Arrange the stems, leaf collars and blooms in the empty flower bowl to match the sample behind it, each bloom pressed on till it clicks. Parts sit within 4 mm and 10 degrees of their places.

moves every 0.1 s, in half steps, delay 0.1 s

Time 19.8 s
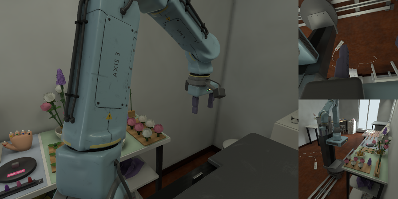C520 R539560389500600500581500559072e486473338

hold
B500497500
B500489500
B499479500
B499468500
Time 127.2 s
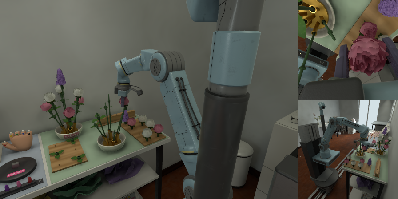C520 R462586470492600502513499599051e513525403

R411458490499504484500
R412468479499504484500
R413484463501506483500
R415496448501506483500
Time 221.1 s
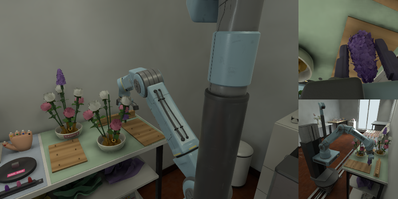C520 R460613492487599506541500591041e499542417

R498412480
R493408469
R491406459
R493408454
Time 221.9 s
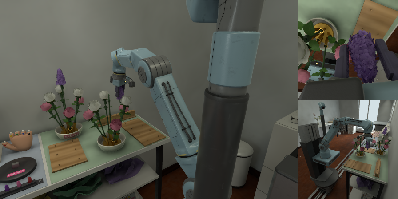C520 R457574475487599506541500591041e504528403

R488424435
R487428430
R487432425
R485438423
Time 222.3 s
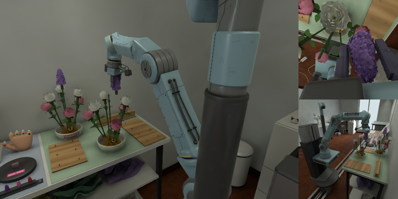C520 R455557460487599506541500591041e507522393

R486448420501500501500
R486456420
R489476436499500501500
R491498459
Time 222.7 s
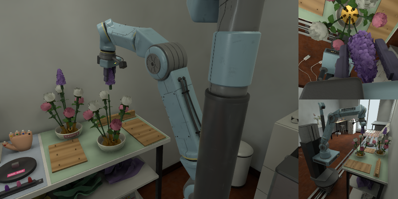C520 R452546443486599507541500591041e511516382

R494512479
R497518491
hold
hold
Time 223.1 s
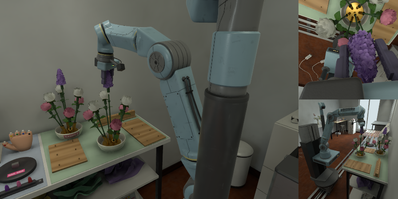C520 R451549439486599506541501591041e513515378

R500500500
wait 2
R500502500
R500506503
R500508503
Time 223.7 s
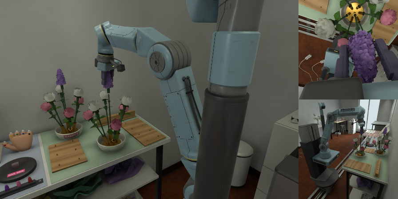C520 R451550439486599506541501591041e513515378

R500512500
R500512500
R500510500
R500506500
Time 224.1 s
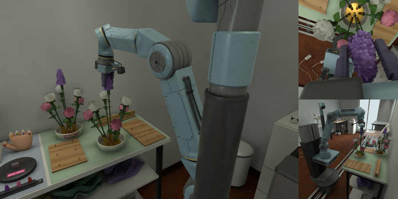C520 R451552439486599506541501591041e514515378

hold
hold
R500512500
R500522500
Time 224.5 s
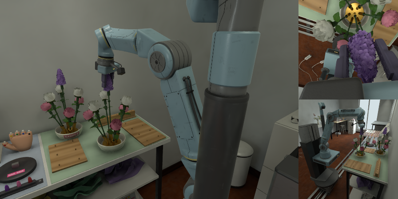C520 R451553439486599506541501591041e514515378

R500522500
R499526501
hold
hold
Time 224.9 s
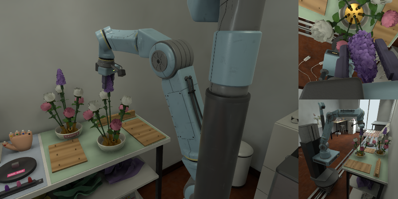C520 R451554439485599507541500591041e515514377

R497514503
R497502503e490504501
R497496503e490502501
R500490500e496500501
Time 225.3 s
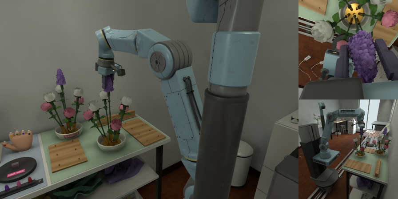C520 R451554439485599506541501591041e514514377

Re499500501
R500496500
hold
R500500500
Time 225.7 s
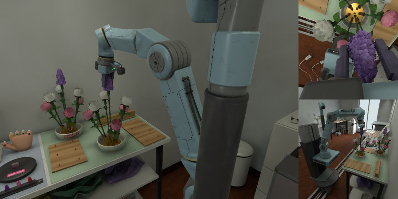C520 R451552439486599506541501591041e513515377

hold
R500506500
R500512500
R500510500
R500504500500498500514
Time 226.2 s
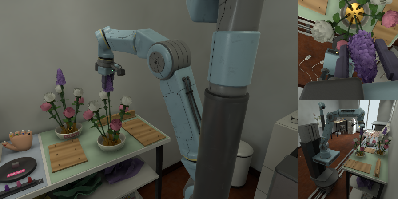C520 R451554439486599506541501591041e513515377

hold
hold
hold
hold
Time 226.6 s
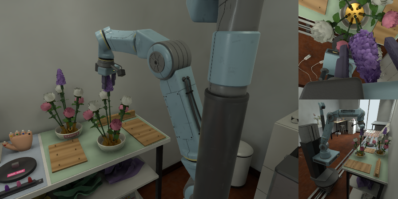C520 R451554439486599506540501591056e513515377

hold
R503492494
R506484489
R515470486
R522458488
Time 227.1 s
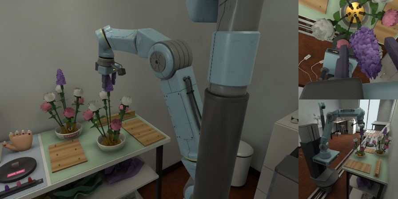C520 R451552438486599506540501591056e514514377

R532442487
R537434484500500500516
R540436484
R537450487
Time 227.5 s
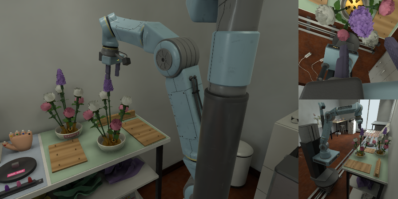C520 R458541435485599506541501591058e519512374

R534460490
R533466491
R524476494
R514486495
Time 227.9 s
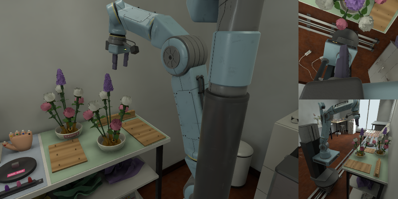C520 R466531432485599506541501591072e523511372

R506494497
hold
R500500500
hold
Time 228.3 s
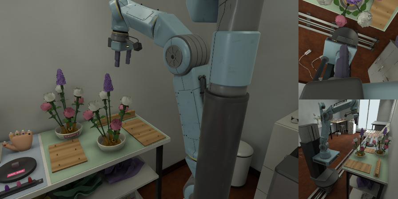C520 R468529432485599506541501591072e524511372

hold
R500500500
hold
hold
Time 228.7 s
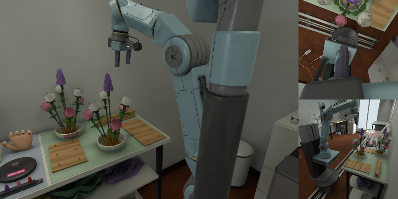C520 R468529432485599506540501591072e524511372

hold
hold
hold
hold
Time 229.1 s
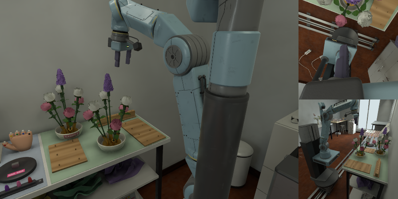C520 R468529432485599506541501591072e524511372

done
